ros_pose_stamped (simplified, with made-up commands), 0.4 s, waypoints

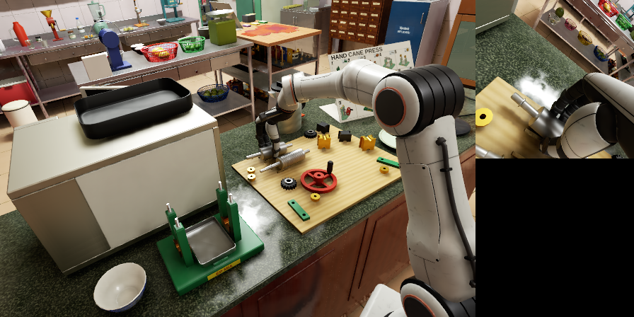R 665 -311 41, -9 -1 -100, 94 -32 -8, 36, tips 23 42 179, 31 101 180, 5 98 184, -20 96 176, -48 156 139. Base. Camera 124 412 626, 58 -59 -56, -75 -66 -9
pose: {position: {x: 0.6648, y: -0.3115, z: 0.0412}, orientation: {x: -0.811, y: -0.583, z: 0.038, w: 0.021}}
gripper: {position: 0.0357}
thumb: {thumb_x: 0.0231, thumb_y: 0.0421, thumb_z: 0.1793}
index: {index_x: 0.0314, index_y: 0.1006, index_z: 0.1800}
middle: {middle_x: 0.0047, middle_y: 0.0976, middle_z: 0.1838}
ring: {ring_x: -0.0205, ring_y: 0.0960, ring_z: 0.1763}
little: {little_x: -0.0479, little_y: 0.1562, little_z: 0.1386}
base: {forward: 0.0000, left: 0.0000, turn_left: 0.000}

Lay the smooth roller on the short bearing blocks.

pose: {position: {x: 0.6531, y: -0.2940, z: 0.0970}, orientation: {x: -0.893, y: -0.446, z: 0.000, w: 0.063}}
gripper: {position: 0.0206}
thumb: {thumb_x: 0.0207, thumb_y: 0.0707, thumb_z: 0.1713}
index: {index_x: 0.0314, index_y: 0.0946, index_z: 0.1792}
middle: {middle_x: 0.0055, middle_y: 0.0865, middle_z: 0.1821}
ring: {ring_x: -0.0188, ring_y: 0.0851, ring_z: 0.1733}
little: {little_x: -0.0519, little_y: 0.1684, little_z: 0.1285}
base: {forward: 0.0000, left: -0.0001, turn_left: 0.000}
